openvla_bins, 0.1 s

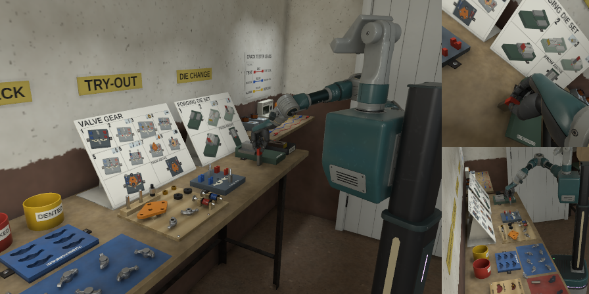R 165 8 1324, -2 95 31, -83 -19 52, 7, tips 15 36 124, 21 58 126, 4 58 125, -13 52 122, -27 54 109. Base. Camera 1317, 0 -96 -29

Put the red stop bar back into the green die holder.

128 124 128 128 128 128 0 128 128 128 128 128 128 128 128 128 128 128 128 128 128 128 128 128 128
